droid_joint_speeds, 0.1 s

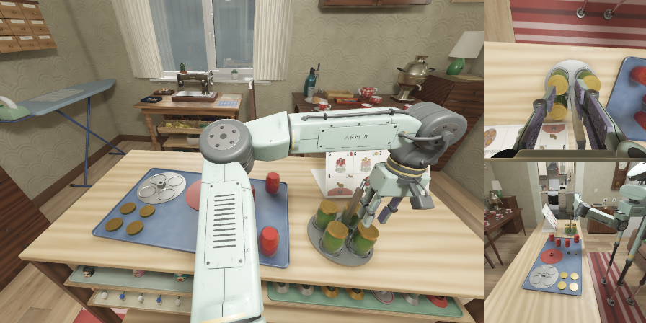R joints -16 111 78 103 -113 -96 -93, 586 -301 172, 1 0 -100, -3 100 0, 34. Torso joints 612. Base. Camera 244 6 560, 82 6 -57, 7 -100 0

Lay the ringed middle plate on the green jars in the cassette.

[-0.66, -0.05, -0.35, 0.45, -0.04, -0.13, 0.13, 0.69, 0.001, 0.000, 0.000, 0.00]
